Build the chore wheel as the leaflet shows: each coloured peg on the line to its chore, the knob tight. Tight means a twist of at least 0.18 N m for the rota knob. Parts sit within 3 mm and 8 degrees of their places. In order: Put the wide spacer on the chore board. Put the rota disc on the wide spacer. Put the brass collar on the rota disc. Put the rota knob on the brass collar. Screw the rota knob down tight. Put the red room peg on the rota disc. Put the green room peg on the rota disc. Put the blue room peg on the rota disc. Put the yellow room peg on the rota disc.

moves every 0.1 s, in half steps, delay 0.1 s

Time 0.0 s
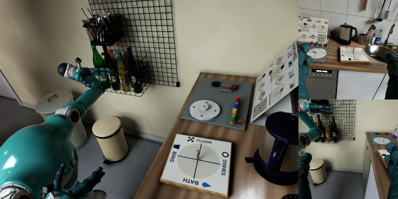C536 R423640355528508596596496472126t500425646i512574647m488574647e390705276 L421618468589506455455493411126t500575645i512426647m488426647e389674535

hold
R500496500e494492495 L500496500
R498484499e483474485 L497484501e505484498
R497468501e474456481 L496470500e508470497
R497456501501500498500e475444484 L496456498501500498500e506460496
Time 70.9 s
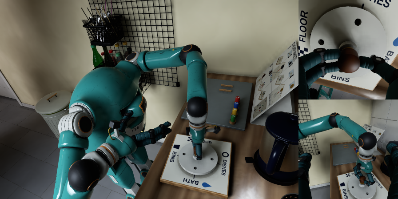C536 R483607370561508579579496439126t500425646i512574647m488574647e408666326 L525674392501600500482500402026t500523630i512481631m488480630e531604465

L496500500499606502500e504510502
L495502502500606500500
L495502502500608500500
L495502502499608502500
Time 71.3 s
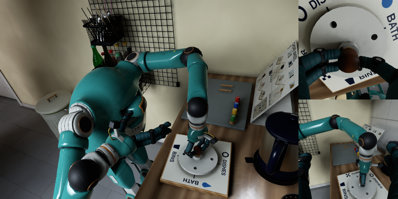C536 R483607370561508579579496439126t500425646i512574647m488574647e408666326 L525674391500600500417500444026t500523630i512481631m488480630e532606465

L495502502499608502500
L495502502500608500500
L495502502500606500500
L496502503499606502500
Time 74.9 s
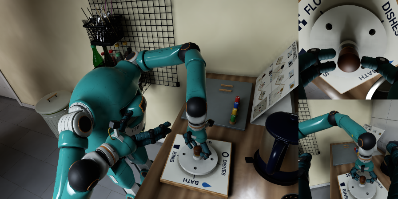C536 R483607370561508579579496439126t500425646i512574647m488574647e408666326 L525674392501600499558499419039t500529630i512473631m488473631e530601465

L500500500502400501500
L500500500500400500500e488478492
L501500498500398500500
L500500500500398500500
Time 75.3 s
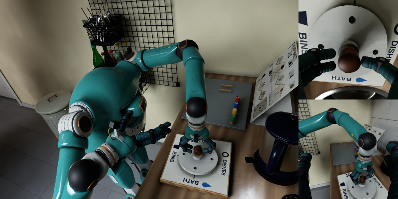C536 R483607370561508579579496439126t500425646i512574647m488574647e408666326 L525674391501600500598499483039t500529630i512473631m488473631e528597464

L502500501500398500500
L502500501500398500500
L500500500500398500500
L500498500500406500500
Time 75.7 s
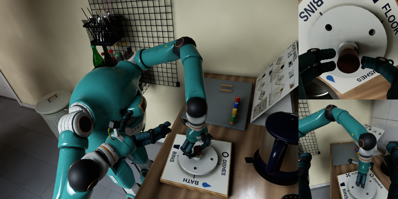C536 R483607370561508579579496439126t500425646i512574647m488574647e408666326 L525675392501600500582500557039t500529630i512473631m488473631e525593462

L500500500502442501500
hold
L500500500500498500500
hold
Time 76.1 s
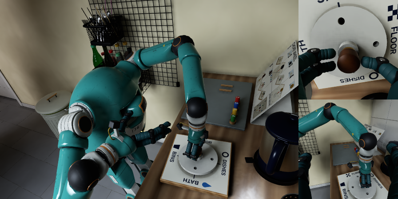C536 R483607370561508579579496439126t500425646i512574647m488574647e408666326 L525674391500600500557500582039t500529630i512473631m488473631e523590461

Lt500494500i500504500m500504500
Li500505500m500505500
Lt500495500i500505500m500505500
Lt500502500i500505500m500505500
Li500505500m500505500
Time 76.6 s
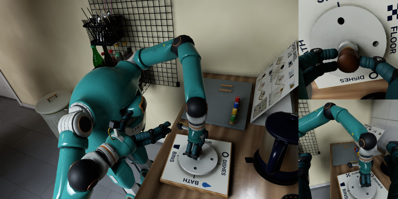C536 R483607370561508579579496439126t500425646i512574647m488574647e408666326 L525674392501600500557500582030t500524630i512477631m488477630e523590461

Li500505500m500505500
Li500505500m500499500
Lt500497499i500501499m500501499
Lt500493498i500503498m500503498
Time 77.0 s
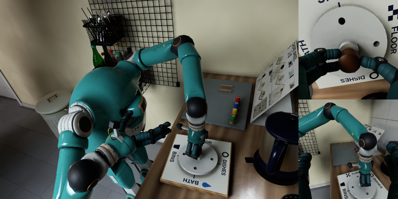C536 R483607370561508579579496439126t500425646i512574647m488574647e408666326 L525674391500600500557500582029t500527630i512482631m488480631e523590461

Lt500493497i500504497m500505498
L502500501500506500500t500495498
L502500501500542500500t500494498i500506497m500506498
L500500500500580500500
L500500500500596500500
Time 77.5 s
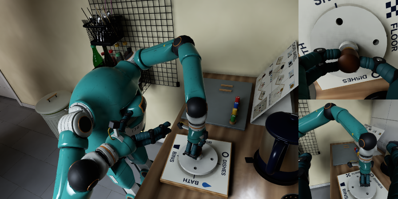C536 R483607370561508579579496439126t500425646i512574647m488574647e408666326 L525674391500600500568500573026t500524629i512481631m488481630e524591462

L500500500499598502500t500493497i500507497m500506498
L500500500500600500500i500508497m500507498
L500500500500600500500t500492497
L501500498500600500500m500507497e507514503
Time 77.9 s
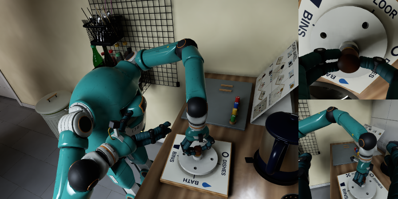C536 R483607370561508579579496439126t500425646i512574647m488574647e408666326 L525674392500600500600500508026t500524629i512481631m488481630e527596463

L501502498500600500500
L499502497500600500500
L499502497499600502500
L499502497499600502500
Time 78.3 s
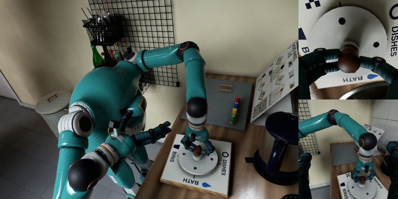C536 R483607371561508579579496439126t500425646i512574647m488574647e408666326 L525674392500600500578500437026t500524629i512481631m488481631e529600464

L499502497498600499500
L497502496498600499500
L496502498500600500500
L496502498499600502500e503510499
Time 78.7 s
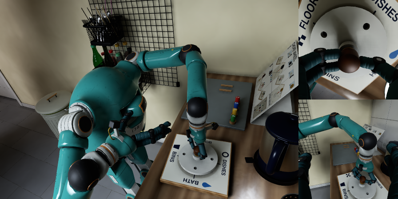C536 R483607371561508579579496439126t500425646i512574647m488574647e408666326 L525674392500600500513500401026t500524629i512481631m488481631e531604465

L496502498499600502500
L496502498499600502500
L496502498500600500500
L495502497498600499500
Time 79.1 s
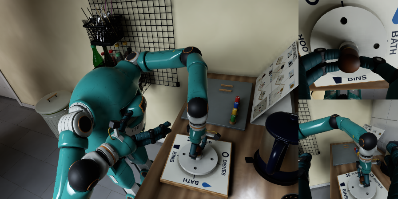C536 R483607370561508579579496439126t500425646i512574647m488574647e408666326 L526674392500600500441500420026t500524629i512481631m488481631e532606465

L494502499499600502500
L496502500499600502500
L496502500499600502500
L496502500499600502500
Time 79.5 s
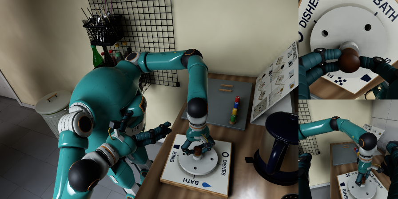C536 R483607370561508579579496439126t500425646i512574647m488574647e408666326 L526674391501600500402501483026t500524629i512481631m488481631e533609465

L496502500501602503500
L496502500502602501500e499504497
L495502502500600500500
L496502503499600502500
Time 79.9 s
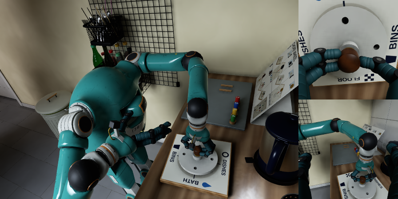C536 R483607370561508579579496439126t500425646i512574647m488574647e408666326 L525674391500600500412500548026t500524630i512481631m488481631e533611465

L497502501501592503500
L497502501502558501500
hold
hold
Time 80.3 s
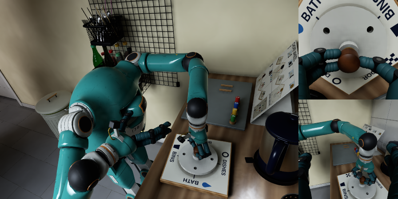C536 R483607370561508579579496439126t500425646i512574647m488574647e408666326 L525675391501600500465500594026t500524630i512481631m488481631e533613465

hold
L497502501500498500500t500496498i500504498m500504498
L497502501500494500500t500501500i500501500m500501500
L497502501502490501500t500502500i500498500m500499500
L499502502502486501500t500503500i500497500m500497500
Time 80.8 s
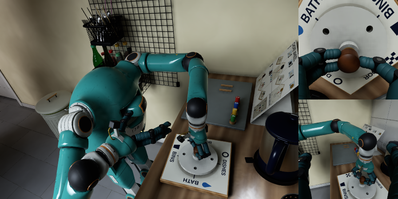C536 R483607370561508579579496439126t500425646i512574647m488574647e408666326 L525675391501600500465501594027t500524630i512481631m488480631e533613465

L499500502500470500500t500504500i500496500m500496500
L500500500500450500500t500504500i500493500m500494500
L500500500500428500500t500502500m500494500
L500500500500408500500m500497500
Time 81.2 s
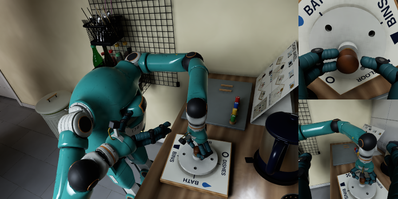C536 R483607370561508579579496439126t500425646i512574647m488574647e408666326 L525675391500600500444500583035t500528630i512477631m488476631e533613465

L500498500500400500500t500499500
L500500500501398498500e496484498
L502500501501398498500i500500499
L500500500500398500500
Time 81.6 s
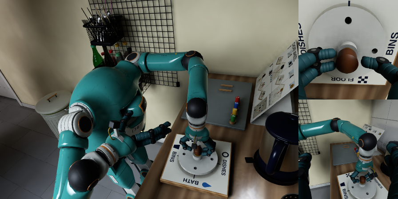C536 R483607370561508579579496439126t500425646i512574647m488574647e408666326 L525675391500600500406500534039t500529629i512473631m488473631e533611465

L500500500500398500500
L500500500500398500500
L500500500500398500500
L500500500500398500500e495482497
